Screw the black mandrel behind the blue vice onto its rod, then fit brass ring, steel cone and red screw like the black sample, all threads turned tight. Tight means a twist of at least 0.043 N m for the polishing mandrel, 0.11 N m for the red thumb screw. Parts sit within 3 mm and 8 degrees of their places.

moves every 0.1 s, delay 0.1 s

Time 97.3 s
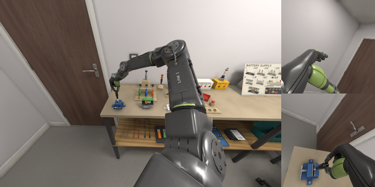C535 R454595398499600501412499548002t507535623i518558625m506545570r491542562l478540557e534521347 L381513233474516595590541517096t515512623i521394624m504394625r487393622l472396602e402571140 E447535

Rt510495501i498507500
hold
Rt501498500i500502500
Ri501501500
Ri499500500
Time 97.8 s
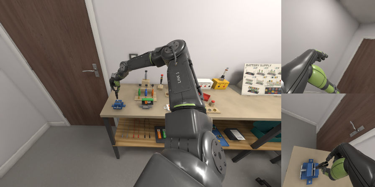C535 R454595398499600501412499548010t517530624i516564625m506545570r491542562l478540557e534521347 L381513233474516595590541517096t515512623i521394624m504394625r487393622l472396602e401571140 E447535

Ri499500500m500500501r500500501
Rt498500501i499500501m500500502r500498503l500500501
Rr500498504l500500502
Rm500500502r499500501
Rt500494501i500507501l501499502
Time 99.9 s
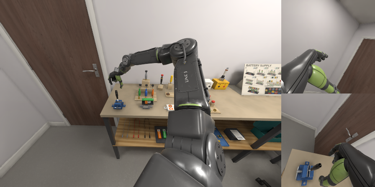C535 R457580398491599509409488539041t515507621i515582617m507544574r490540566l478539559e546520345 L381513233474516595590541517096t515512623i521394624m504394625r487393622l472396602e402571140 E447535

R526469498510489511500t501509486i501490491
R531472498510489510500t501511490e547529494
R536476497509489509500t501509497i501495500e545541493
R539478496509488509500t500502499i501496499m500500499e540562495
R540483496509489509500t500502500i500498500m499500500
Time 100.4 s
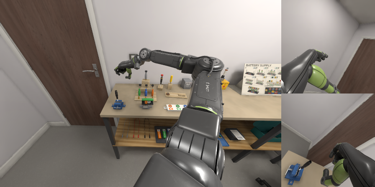C535 R473565398468592522408465514021t517522607i517571608m507544574r490540566l478539559e570542342 L381513234474516595590541517096t515512623i521394624m504394625r487393622l472396602e401571140 E447535

R541487497508491508500e509584498
R542491497506492507500t500503500e497570496
R546494498506492506500t500500499i500497499
R544496498506492505500t500500499i500499500
R536498498505494504500t500501500
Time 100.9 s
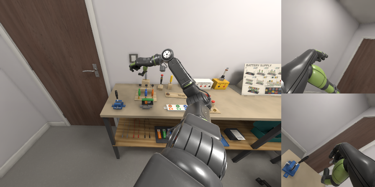C535 R496561397451582528413451493019t517523606i517569607m506543574r490540566l478539559e571578339 L381513234474516595590541517096t515512623i521394624m504394625r487393622l472396602e401571139 E447535

R524499498503497502500i500501500
R511499498
hold
R499499500499500500500
hold
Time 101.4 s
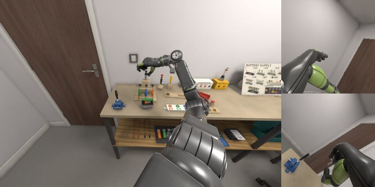C535 R502560396448581529415449490018t516524607i517570607m506543574r490540566l478539559e570582338 L381513234474516595590541517096t515512623i521394624m504394625r487393622l472396602e401570140 E447535

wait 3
R499499499
hold
R499498499
hold
hold
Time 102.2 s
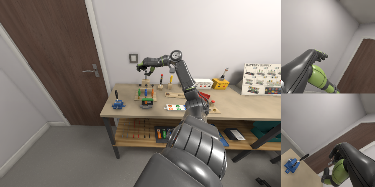C535 R501560396448581528415449490018t516524607i517570607m506543574r490540566l478539559e570581338 L381513234474516595590541517096t515512623i521394624m504394625r487393622l472396602e401570139 E447535

hold
B501500495
B504500486
B508500473
B511501462
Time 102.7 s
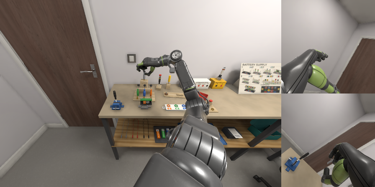C535 R501560397448581528415449490018t516524607i517570607m506543574r490540566l478539559e570581338 L381513233474516595589541517096t515512623i521394624m504394625r487393622l472396602e401570140 E447535

B514501452
B517500443
B519500435
B520500430
R500500500 B521500426
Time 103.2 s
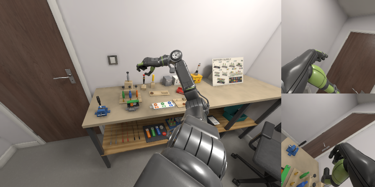C535 R501560396448581528415449490018t516524607i517570607m506543574r490540566l478539559e570581338 L381513234474516595590541517096t515512623i521394624m504394625r487393622l472396602e401570140 E447535

B522500424
B521500425
B521500427
B520500431
B518500436
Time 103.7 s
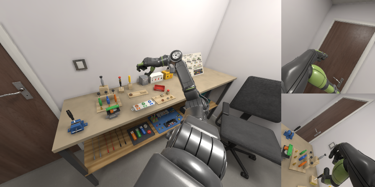C535 R501560396448581528415449490018t516524607i517570607m506543574r490540566l478539559e571581338 L381513234474516595590541517096t515512623i521394624m504394625r487393622l472396602e401570140 E447535

B516500444
B513500454
B510500464
B507501475
B504501487
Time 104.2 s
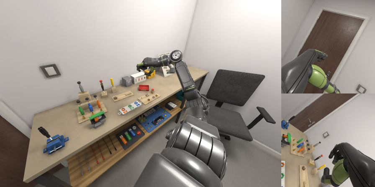C536 R501561396448581528415449490018t516524607i517570607m506543574r490540566l478539559e571581337 L381513234474516595590541517096t515512623i521394624m504394625r487393622l472396602e401570139 E447535

hold
hold
hold
hold
hold
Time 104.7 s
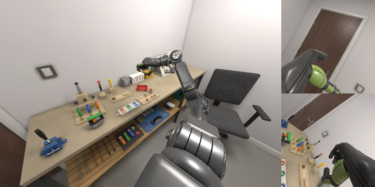C535 R501560396448581528415449490018t516524607i517570607m506543574r490540566l478539559e570581338 L381513234474516595589541517096t515512623i521394624m504394625r487393622l472396602e401570140 E447535

hold
E509502
E532505
E563509
E588512
E594513
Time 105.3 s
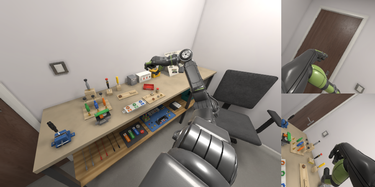C537 R529560394453581536414449504018t516524607i517570607m506543574r490540566l478539559e587581325 L383513253490516598591541502096t515512623i521394624m504394625r487393622l472396602e388570157 E456536

E578511
E548507
hold
hold
hold
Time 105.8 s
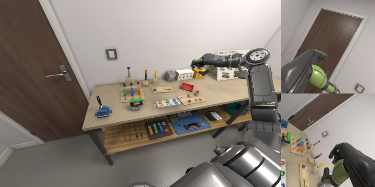C539 R580559377468581549420449531018t516524607i517570607m506543574r490540566l478539559e613580292 L397512289522516596587541473096t515512623i521394624m504394625r487393622l472396602e371569197 E475539

hold
hold
hold
R505506501499503500500
R511513503497507501500
R515520505495512502500
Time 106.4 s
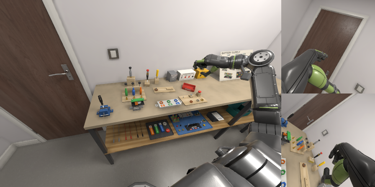C539 R583562377470582549422449537018t516524607i517570607m506543574r490540566l478539559e613582291 L398512290523516596587541473096t515512623i521394624m504394625r487393622l472396602e371569198 E475539

R518523506494515502500
R518524506493516501500
R517522506493516501500
R516521505493517502500
R515519505493517502500
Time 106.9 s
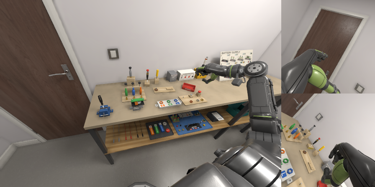C539 R594575380481587546440453564018t516524607i517570607m506543574r490540566l478539559e612589286 L398512290523516596587541472096t515512623i521394624m504394625r487393622l472396602e371569198 E475539

R514519505493516501500
R514518506493516501500
R514518506493517502500
R514518505493517502500
R513518505493516502500
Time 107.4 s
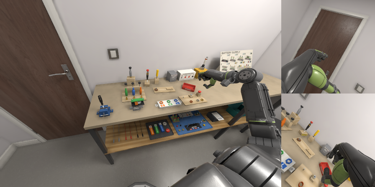C539 R602586383491592538466462586018t516524607i517570607m506543574r490540566l478539559e612592283 L398512290523516596587541473096t515512623i521394624m504394625r487393622l472396602e371569198 E475539

R513517505493516502500e503497496
R514517505493517501500
R514517505493517501500
R513518505493517502500
R513518506493516502500
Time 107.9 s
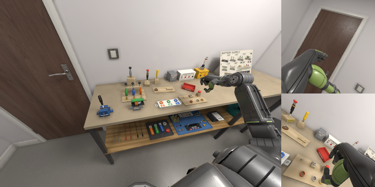C539 R610597386498596526496474596018t516524607i517570607m506543574r490540566l478539559e613590283 L398512290523516596587541473096t515512623i521394624m504394625r487393622l472396602e371569198 E475539

R514519506493516501500
R514519506493517501500
R514520505493517502500
R515521505493516502500
R515523506493516502500
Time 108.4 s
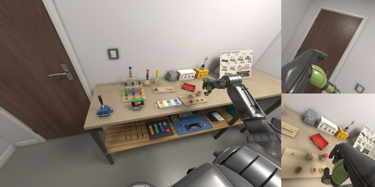C539 R619609388501599513528488595018t516524607i517570607m506543574r490540566l478539559e613587287 L398512290523516596587541473096t515512623i521394624m504394625r487393622l472396602e371569198 E475539

R515524506493516501500
R515526506494516501500
R513527505494515501500
R508523503496511501500
R504517501498506501500
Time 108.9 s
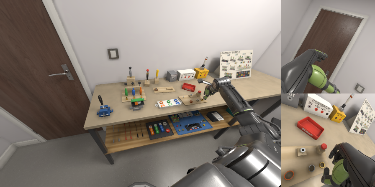C540 R626624391500600501553499585018t516524607i517570607m506543574r490540566l478539559e610585294 L398512290523516596587541472096t515512623i521394624m504394625r487393622l472396602e371569197 E475539

R501509500499503500500
hold
hold
R499499499
R499501499
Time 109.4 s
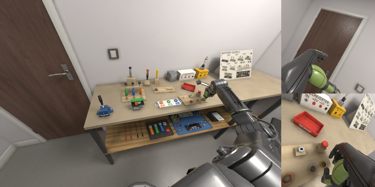C540 R627626391500600500555500583018t516524607i517570607m506543574r490540566l478539559e609586295 L398512290523516596587541473096t515512623i521394624m504394625r487393622l472396602e371569198 E475539

R499503499500499500500
R499504499
R499504499
R499504499
R499504500
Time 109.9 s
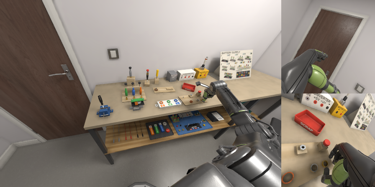C540 R627629391500600500555500584018t516524607i517570607m506543574r490540566l478539559e609587294 L398512290523516596587541472096t515512623i521394624m504394625r487393622l472396602e371569198 E475539

R499504500
R500504499
R500505499
R499504499
R499504499
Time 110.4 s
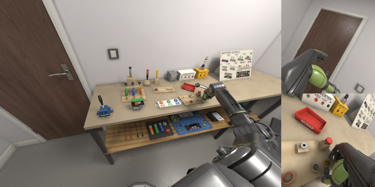C540 R627632391500600500555500584018t516524607i517570607m506543574r490540566l478539559e608589294 L398512290523516596587541472096t515512623i521394624m504394625r487393622l472396602e371569198 E475539

R499504500
hold
R500498499
Rt501500500
Ri500500501
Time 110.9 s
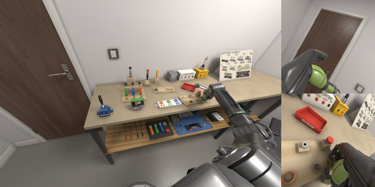C540 R627633391500600500555500584018t517524606i517570607m506543574r490540566l478539559e608589294 L398512290523516596587541472096t515512623i521394624m504394625r487393622l472396602e371569198 E475539

hold
R499499499
hold
Rt500505500i500495500
hold
Ri500495500
Ri501495500
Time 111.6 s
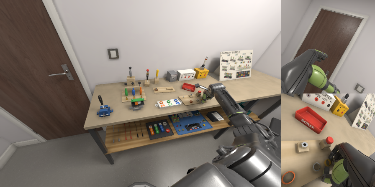C540 R627633391500600500555500584012t517528606i517566608m506543574r490540566l478539559e608589294 L398512290523516596587541472096t515512623i521394624m504394625r487393622l472396602e371569198 E475539

Rt500501500i500495500
Rt500502500i500495500
Rt500499499i500499499
Rt501502498i501497498m501500497r500501498l501501498
Rr500500497
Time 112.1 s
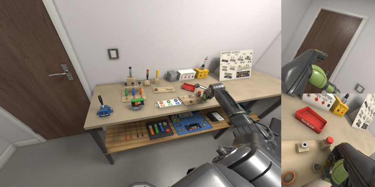C540 R627633391500600500555500584010t517528606i518563608m506543574r490540566l478539559e608589294 L398512290523516596587541473096t515512623i521394624m504394625r487393622l472396602e371569198 E475539

R500500500t500504499i500497499m500500497r500500497l501500497
Ri500496499m500500497r500500497l500500498
R499501499m500500497r500500497l500500498
Rm500500497r500500497l500500498
Rt500502499m500500497r500500497l501501498
